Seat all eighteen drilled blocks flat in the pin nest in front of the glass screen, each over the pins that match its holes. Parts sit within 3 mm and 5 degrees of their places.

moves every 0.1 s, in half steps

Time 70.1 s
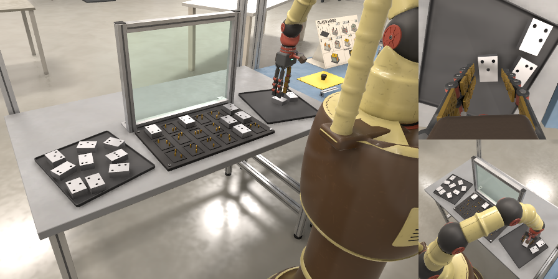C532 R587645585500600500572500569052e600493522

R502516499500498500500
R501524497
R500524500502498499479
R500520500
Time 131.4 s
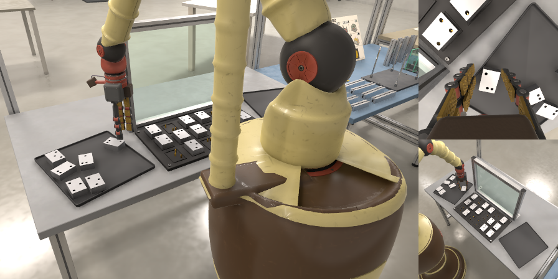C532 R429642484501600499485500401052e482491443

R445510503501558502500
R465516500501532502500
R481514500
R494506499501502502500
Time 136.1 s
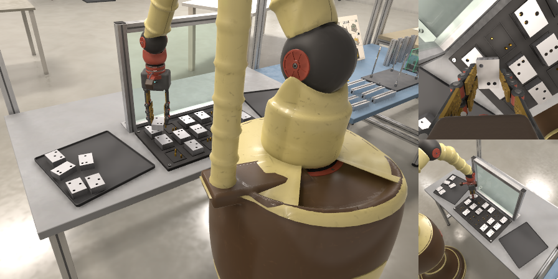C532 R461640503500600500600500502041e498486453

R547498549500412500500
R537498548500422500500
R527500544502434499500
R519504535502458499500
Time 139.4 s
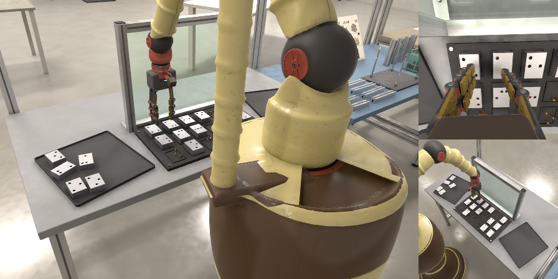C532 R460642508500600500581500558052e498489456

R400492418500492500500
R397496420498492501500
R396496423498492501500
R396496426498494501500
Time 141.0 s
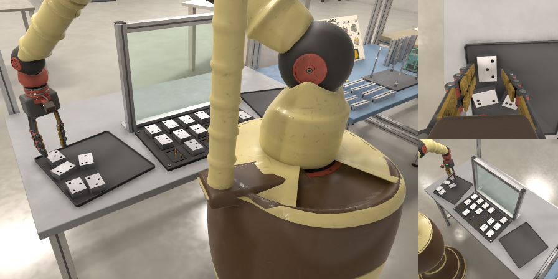C532 R380645462501600500570500572052e457511428

R502498499
hold
hold
R503506498500498500500
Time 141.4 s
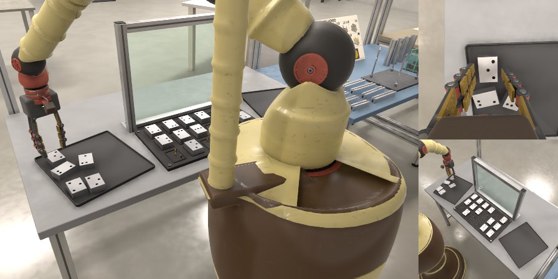C532 R380645462500600500570500572052e457511428

R503516498
R505524497
R503524498500500500479
R503518498
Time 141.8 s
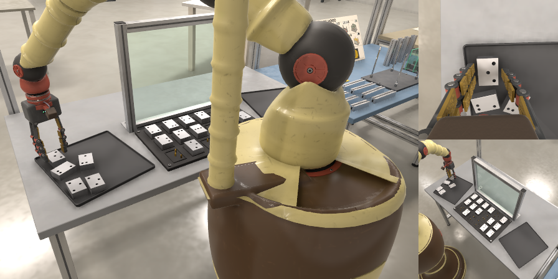C532 R380650462500600500569500572052e456515428

R502514499
R502506499
R503502498
hold
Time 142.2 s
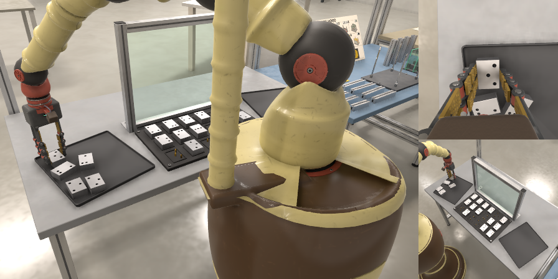C532 R380653462500600500569500572041e455517428

hold
hold
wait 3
R503494498
R503488498
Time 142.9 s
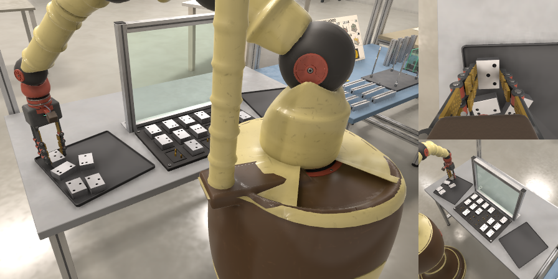C532 R380653462500600500569500572041e455517428

R503476498
R502462499
R502456499
R503460498
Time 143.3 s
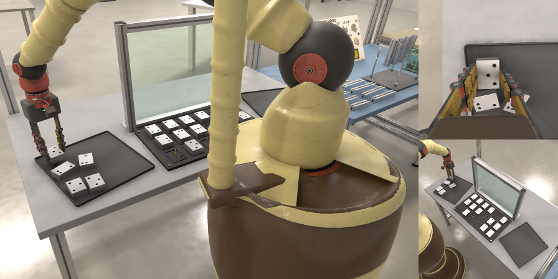C532 R380647461500600500569500572041e456513428

R502472499
hold
hold
hold
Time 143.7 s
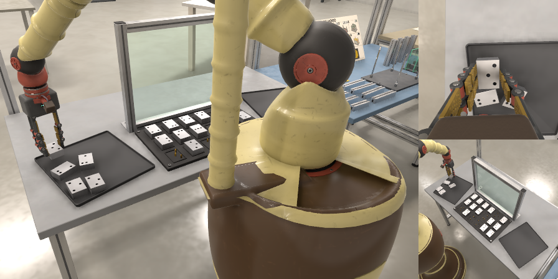C532 R380645461500600500569500572041e457511428

hold
hold
R505494497
R505494497
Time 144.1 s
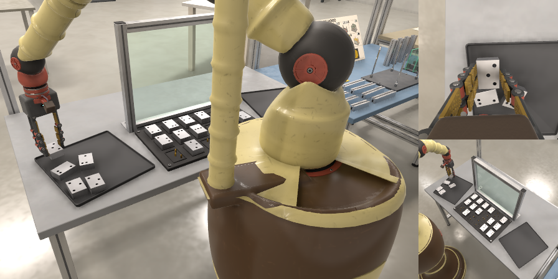C532 R380645461500600500569500572041e457511428

hold
hold
R519480500
R542468503500502500500
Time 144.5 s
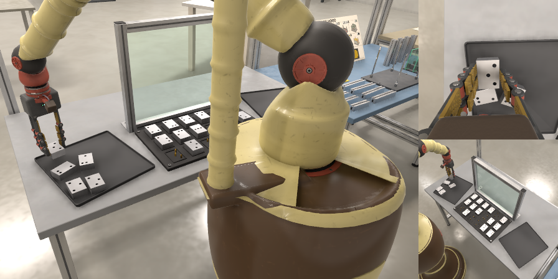C532 R382643461500600500569500572041e458509428

R574466506501506502500
R603478507500508500500
R624488511499508498500
R629492512499508498500
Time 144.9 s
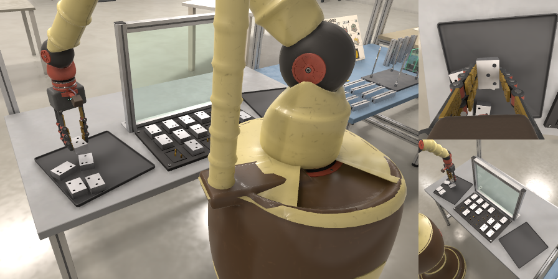C532 R403640464499600500573501569041e467496429

R632496513499508498500
R634498511499508498500
R636496510499508498500
R636496510499508498500
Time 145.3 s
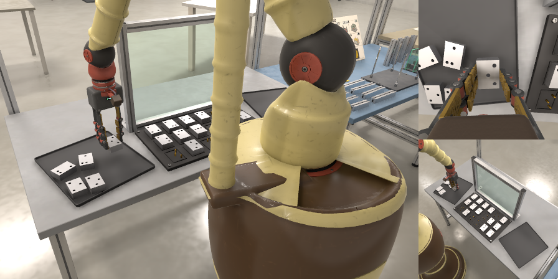C532 R430640466499600499577501564041e480486432

R636496510499508498500
R636496510500510496500
R634496511501510497500
R631496511499508498500
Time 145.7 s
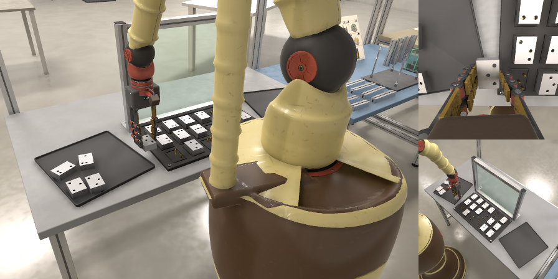C532 R457640469499600499581501559041e493479436

R620498508499506498500
R601500508501506497500
R571506505501504497500
R544510503
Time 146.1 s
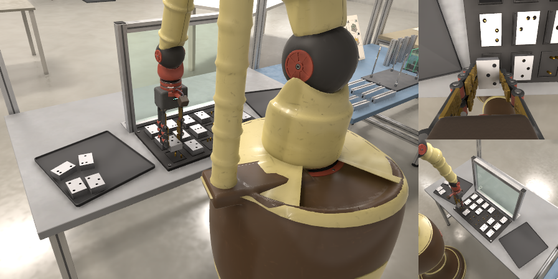C532 R475641471499600499583501556041e503476440

R522508501
hold
hold
hold
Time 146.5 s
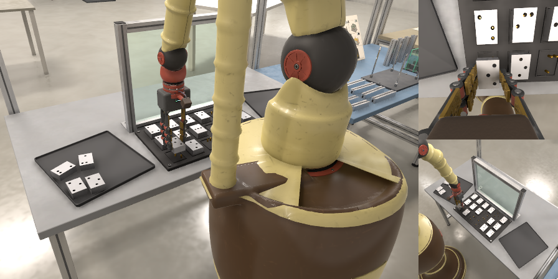C532 R477642471500600499583500556041e503476441

hold
hold
R501496502
hold
hold
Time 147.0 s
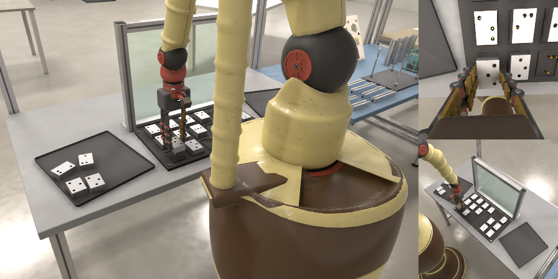C532 R477642471500600499583501556041e503476441

hold
R502506496
R502516496502500499500
R502522496
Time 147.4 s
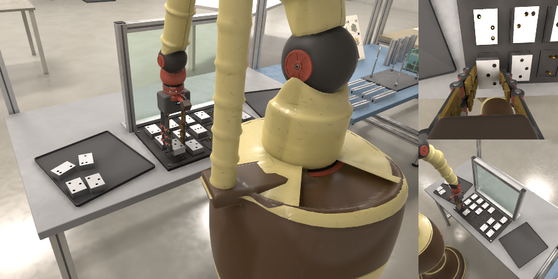C532 R477645471501600499583500556041e502478442

R502520499
R502518499
R502518499
R503518498
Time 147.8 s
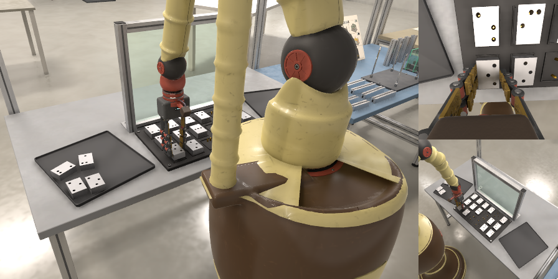C532 R476650471501600500583500556041e500482443

R503514498
R503506498
hold
hold
R502502499500502500514
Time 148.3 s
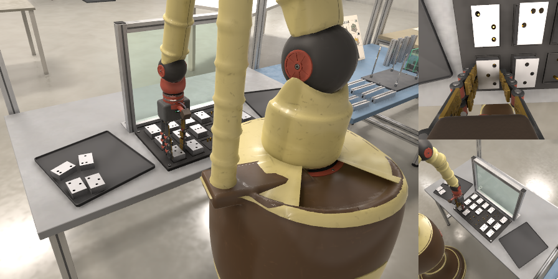C532 R477651471501600500583500556041e500483444

R502502499500502500511
R502502499500500500500
hold
hold
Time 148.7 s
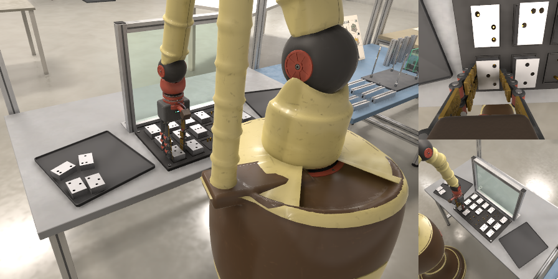C532 R476651471501600500583500556046e500484445

hold
hold
hold
R503484498
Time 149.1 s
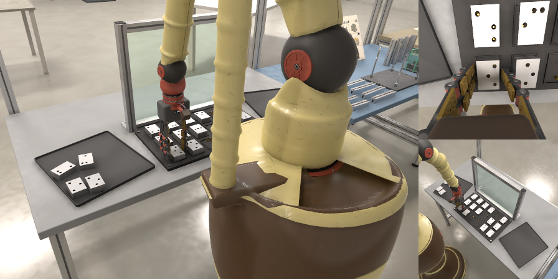C532 R476651471501600500583500556052e500484445

R501462497
R480448494500510500500
R445450482500526500500
R410466473500538500500
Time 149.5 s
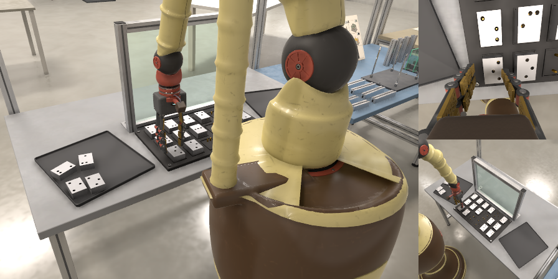C532 R472644469501600500587500549052e500478440

R388480468500544500500
R382494465500548500500
R379496464501550502500
R381496463499550503500
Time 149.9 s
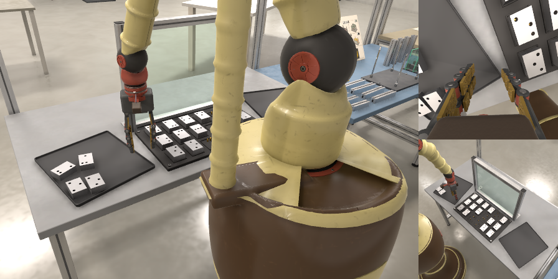C532 R448642462501600500598498519052e488480432

R379494464499550503500
R379498464499550503500
R378498462499550503500
R378498462499548503500
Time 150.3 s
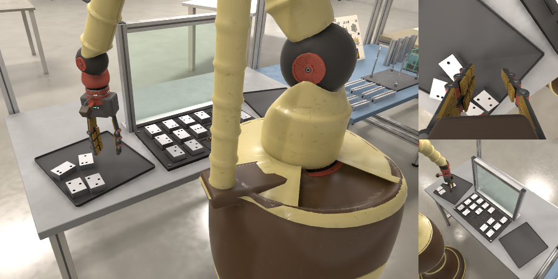C532 R423642455501600500599499483052e476487426

R379496464500548504500
R387500466502546503500
R401504469501542502500
R425512478499530503500
